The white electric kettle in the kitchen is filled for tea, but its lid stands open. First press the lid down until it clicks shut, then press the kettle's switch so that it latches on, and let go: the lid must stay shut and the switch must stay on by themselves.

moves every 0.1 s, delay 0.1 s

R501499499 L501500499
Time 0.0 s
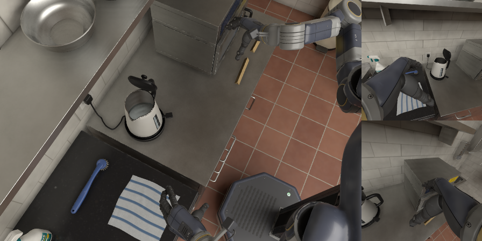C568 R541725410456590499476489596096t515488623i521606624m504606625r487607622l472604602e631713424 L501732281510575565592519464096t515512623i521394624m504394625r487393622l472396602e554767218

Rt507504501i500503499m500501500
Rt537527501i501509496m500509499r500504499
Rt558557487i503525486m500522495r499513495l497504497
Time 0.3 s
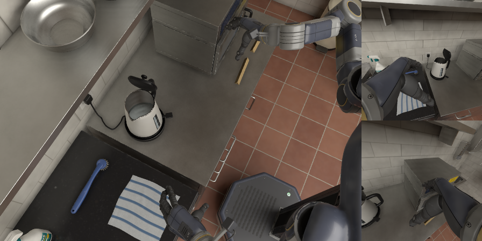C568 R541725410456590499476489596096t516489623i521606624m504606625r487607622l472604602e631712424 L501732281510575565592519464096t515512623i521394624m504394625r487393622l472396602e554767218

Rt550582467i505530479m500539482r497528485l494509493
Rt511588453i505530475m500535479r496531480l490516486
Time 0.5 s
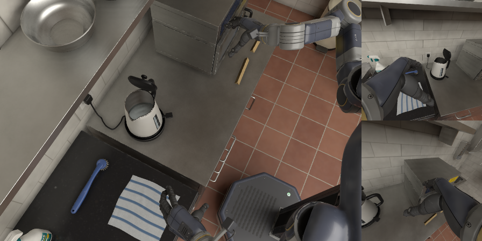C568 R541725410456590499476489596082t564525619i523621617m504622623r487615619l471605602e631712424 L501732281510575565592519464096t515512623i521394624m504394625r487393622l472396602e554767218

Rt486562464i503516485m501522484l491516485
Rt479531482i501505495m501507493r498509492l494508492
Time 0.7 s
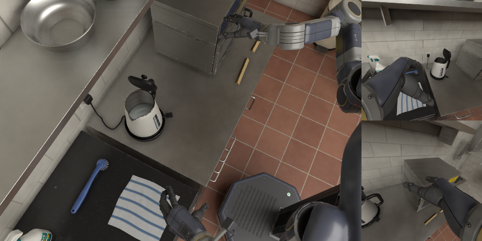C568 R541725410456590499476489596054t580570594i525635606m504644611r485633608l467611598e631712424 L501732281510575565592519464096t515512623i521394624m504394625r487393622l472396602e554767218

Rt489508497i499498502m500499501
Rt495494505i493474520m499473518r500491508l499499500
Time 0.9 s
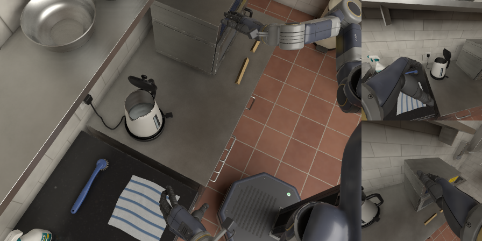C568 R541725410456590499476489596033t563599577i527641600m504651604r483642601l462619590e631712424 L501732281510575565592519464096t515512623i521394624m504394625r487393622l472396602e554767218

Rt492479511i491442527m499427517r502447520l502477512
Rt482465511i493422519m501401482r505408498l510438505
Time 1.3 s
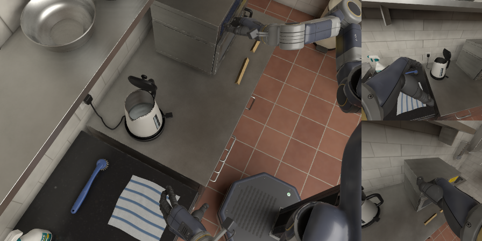C568 R541725410456590499476489596000t546575588i517571629m505559609r485566613l468572604e631712424 L501732281510575565592519464096t515512623i521394624m504394625r487393622l472396602e554767218

Rt482478493l507483464
Rt490489496i500497499m500499494r500499491l503499484
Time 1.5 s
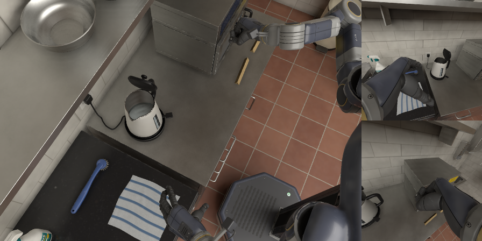C568 R541725410456590499476489596000t531555585i517552626m506544580r490540578l475540576e631712424 L501732281510575565592519464096t515512623i521394624m504394625r487393622l472396602e554767218

Rr500500495l501501494 L501499500
R498502498502498501500
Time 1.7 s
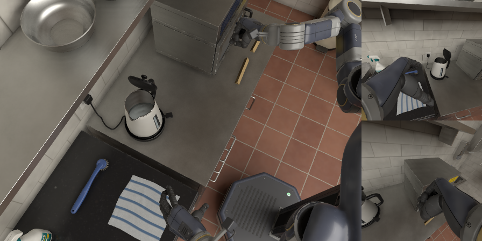C568 R541725410456590499476489596000t524545583i517550625m506543575r490540570l477538562e631712424 L501732281510575565592519464096t515512623i521394624m504394625r487393622l472396602e554767218

R492506496505495502500t499500498
R485510494508492503500
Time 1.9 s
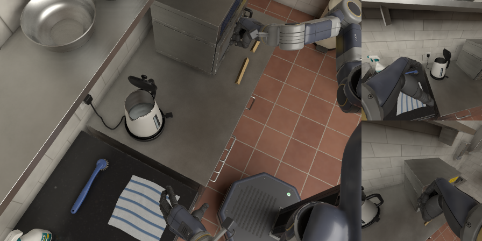C568 R541726410455589500475487596000t522544582i517547624m506543575r490540567l477539560e631713424 L501732281510575565592519464096t515512623i521394624m504394625r487393622l472396602e554766218

R480514491511490505500
R478516489512488506500
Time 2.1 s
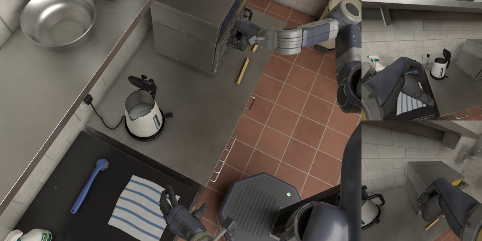C568 R536729409453588503468479592000t521544581i517547624m506543574r490540567l478539560e630716424 L501732281510575565592519464096t515512623i521394624m504394625r487393622l472396602e554766218

R477517489513488506500e497511499
R478517489513488506500e496509498
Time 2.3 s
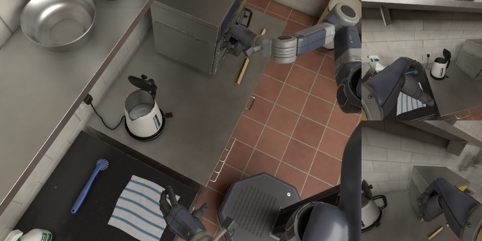C568 R532732407450586506462472588000t521544581i517547624m506543574r490540567l478539560e630717424 L501732281510575565592519464096t515512623i521394624m504394625r487393622l472396602e554766218

R478517489513488506500
R478517489512488506500
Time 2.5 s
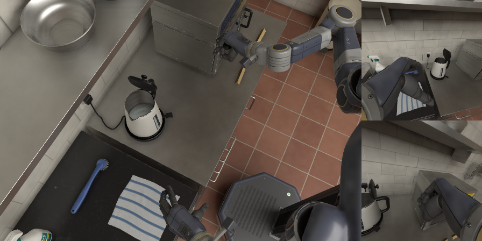C568 R526735405445583510456461581000t521544580i517547624m506543574r490540567l478539560e629719423 L501732281510575565592519464096t515512623i521394624m504394625r487393622l472396602e554766218

R478518489512487505500
R478517490513487505500
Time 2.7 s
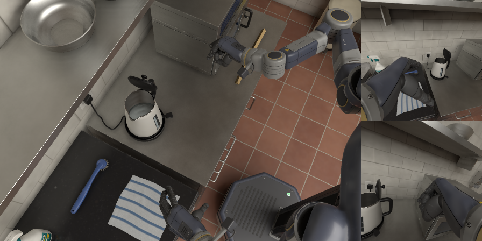C568 R521739403441580512451452573000t521544580i517547624m506543574r490540567l478539560e628723423 L501732281510575565592519464096t515512623i521394624m504394625r487393622l472396602e554766218

R477516490513488506500e493513496
R477516491513488506500e493513496
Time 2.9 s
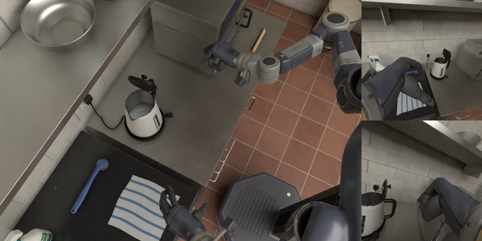C568 R516743401437576514446444562000t521544580i517547624m506543574r490540567l478539560e627726422 L501732281510575565592519464096t515512623i521394624m504394625r487393622l472396602e554766218

R476516491513488506500e493514496
R475515492512488506500
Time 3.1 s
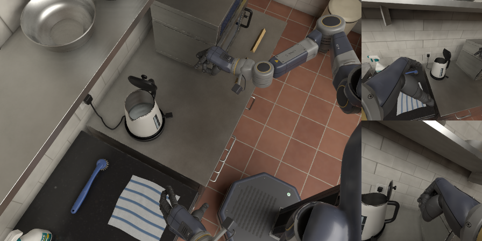C568 R509748398432571516442434548000t521544580i517547624m506543574r490540567l478539560e625730421 L501732281510575565592519464096t515512623i521394624m504394625r487393622l472396602e554767218

R475513494512487506500
R475511495513487506500
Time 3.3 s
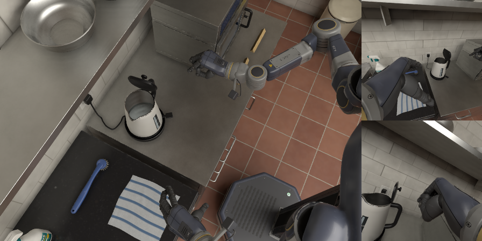C568 R504750397428568516442429539000t521544580i517547624m506543574r490540567l478539560e624732420 L501732281510575565592519464096t515512623i521394624m504394625r487393622l472396602e554766218

R475510497512488506500e489516492
R478507498510490505500
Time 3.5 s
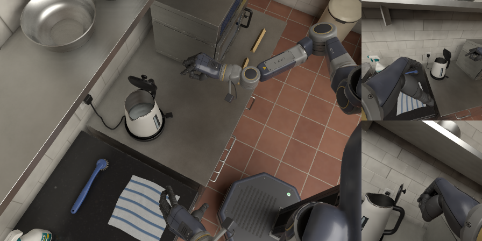C568 R496753396423562515441422523000t521544580i517547624m506543574r490540567l478539560e621737418 L501732281510575565592519464096t515512623i521394624m504394625r487393622l472396602e554766218

R483504499508493504500
R490502500505496502500
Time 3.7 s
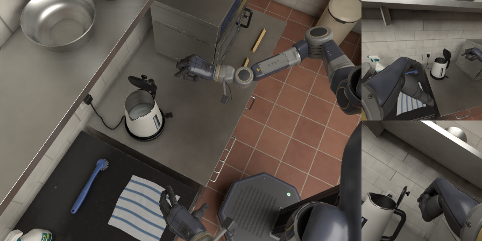C568 R492755395421560514442420515000t521544580i517547624m506543574r490540567l478539560e620738417 L501732281510575565592519464096t515512623i521394624m504394625r487393622l472396602e554766218

R497500500502498501500
hold
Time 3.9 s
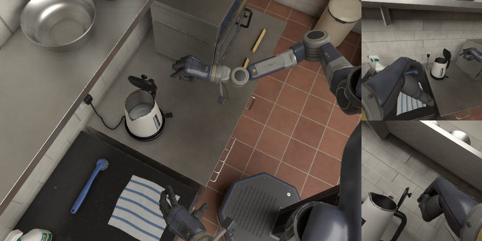C568 R490755395420558513443418510000t521544580i517547624m506543574r490540567l478539560e618740416 L501732281510575565592519464096t515512623i521394624m504394625r487393622l472396602e554766218

hold
hold
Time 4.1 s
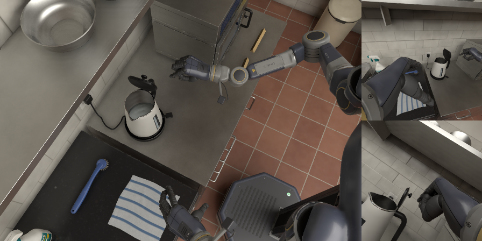C568 R489755395419558513443418509000t521544580i517547624m506543574r490540567l478539560e618741416 L501732281510575565592519464096t515512623i521394624m504394625r487393622l472396602e554767218

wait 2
R502499500
hold
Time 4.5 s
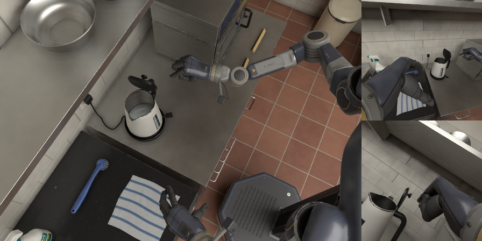C568 R489755395419557513443418509000t521544580i517547624m506543574r490540567l478539560e618741416 L501732281510575565592519464096t515512623i521394624m504394625r487393622l472396602e554767218

R502499499
hold
hold
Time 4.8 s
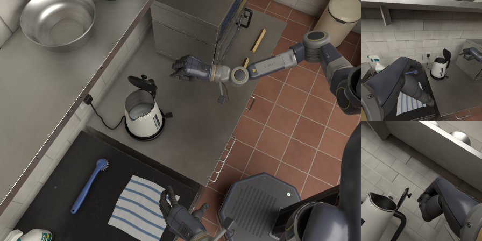C568 R490755395419557513443418509000t521544580i517547624m506543574r490540567l478539560e619741416 L501732281510575565592519464096t515512623i521394624m504394625r487393622l472396602e554767218

R491501503
R480503505
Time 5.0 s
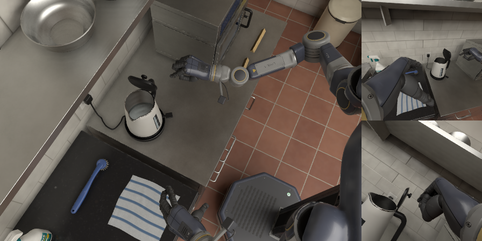C568 R489755395419557513443418509000t521544580i517547624m506543574r490540567l478539560e619741416 L501732281510575565592519464096t515512623i521394624m504394625r487393622l472396602e554766218

R473504503e474501494
R471504500e471499493
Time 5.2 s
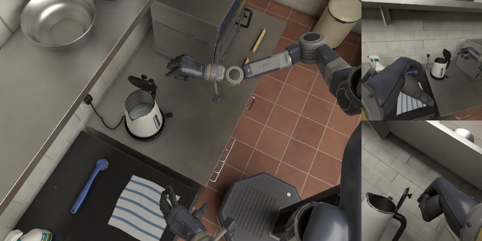C568 R484756397419557513443418509000t521544580i517547624m506543574r490540567l478539560e615742415 L501732281510575565592519464096t515512623i521394624m504394625r487393622l472396602e554766218

R472502494
R475502487
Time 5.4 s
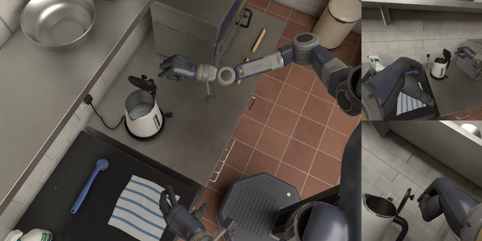C568 R477757397419558513443418509000t521544580i517547624m506543574r490540567l478539560e609741413 L501732281510575565592518464096t515512623i521394624m504394625r487393622l472396602e554766218

R481502478500500500500
R487504470500499499500e477498491
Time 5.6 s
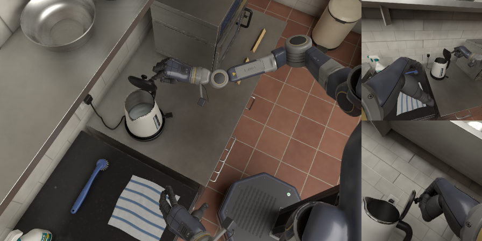C568 R470758392419558513443418509000t521544580i517547624m506543574r490540567l478539560e600742410 L501732281510575565592518464096t515512623i521394624m504394625r487393622l472396602e554766218

R490510467500498498500e478500490
R490516468500498498500e480505486
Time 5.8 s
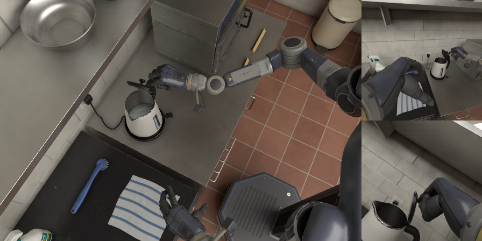C568 R468759386420559512442419508000t521544580i517547624m506543574r490540567l478539560e598741409 L501732281510575565592519464096t515512623i521394624m504394625r487393622l472396602e554767218

R491523472500497498500e484510484
R493527477e487512483
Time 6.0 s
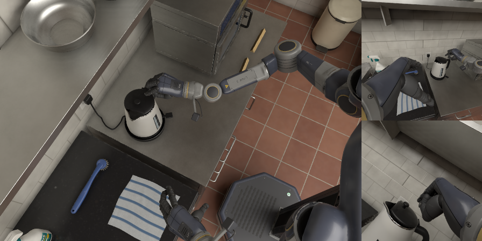C568 R466764379421560510441420507000t521544580i517547624m506543574r490540567l478539560e593742407 L501732281510575565592519464096t515512623i521394624m504394625r487393622l472396602e554766218

R496525484499498499500
R499521490
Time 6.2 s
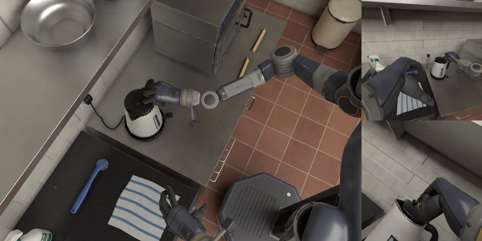C568 R464770374421561509440420507000t521544580i517547624m506543574r490540567l478539560e590745403 L501732281510575565592519464096t515512623i521394624m504394625r487393622l472396602e554766218

R500516496500499499500
R501512498
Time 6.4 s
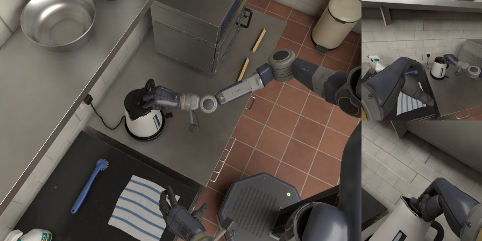C568 R464775373421561508439421506000t521544580i517547624m506543574r490540567l478539560e590747400 L501732281510575565592519464096t515512623i521394624m504394625r487393622l472396602e554766218

R501510499
R502511499
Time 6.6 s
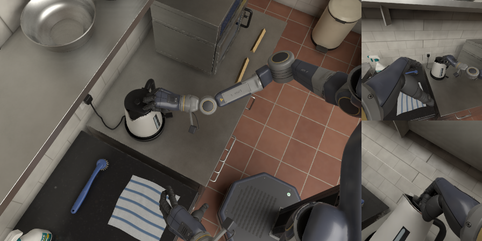C568 R463777372421561508439421506000t521544580i517547624m506543574r490540567l478539560e589748399 L501732281510575565592519464096t515512623i521394624m504394625r487393622l472396602e554766218

R501513500
R500515500
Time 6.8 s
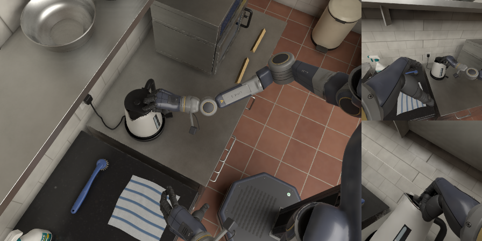C568 R464778372421561508439421506000t521544580i517550625m506543574r490540567l478539560e589749399 L502732281510575565592519464096t515512623i521394624m504394625r487393622l472396602e554766218

R499513501
hold
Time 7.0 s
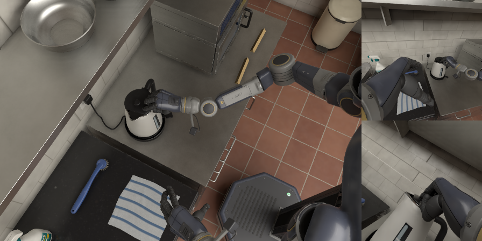C568 R464779372421560508440420506000t521544580i516552626m506543574r490540567l478539560e589750398 L502732280510575565592519464096t515512623i521394624m504394625r487393622l472396602e554766218

Ri501495499
Ri501494498
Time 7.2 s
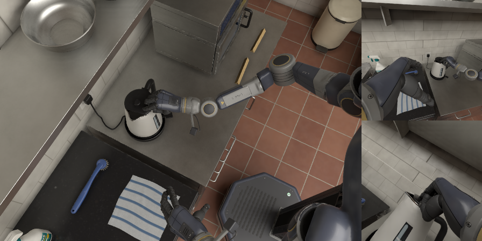C568 R464779372421560508440420506000t521544580i516553626m506543574r490540567l478539560e589750398 L502732280510575565592519464096t515512623i521394624m504394625r487393622l472396602e554766218

R498508501i501493498
R498496501i501490497
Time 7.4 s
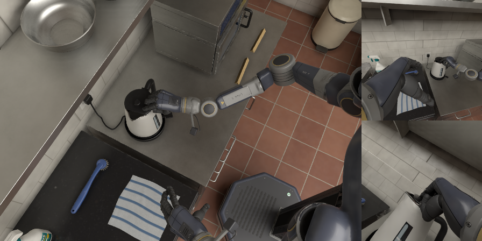C568 R464779372421560508440420506000t521544580i516554626m506543574r490540567l478539560e589750398 L502732281510575565592519464096t515512623i521394624m504394625r487393622l472396602e554766218

R502482503i502489496e502491510 L499500501
R519476507500501499500e516491519
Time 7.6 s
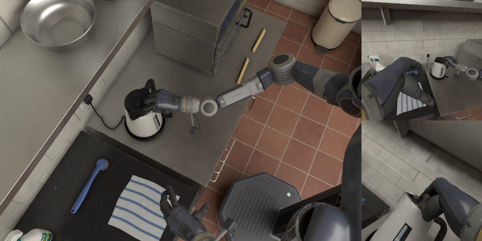C568 R464777372421561508439421506000t521544580i517548625m506543574r490540567l478539560e590750398 L501732281510575565592519464096t515512623i521394624m504394625r487393622l472396602e554767218

R539479512500502500500i500499500e532496523
R546498516500503500500i499504502
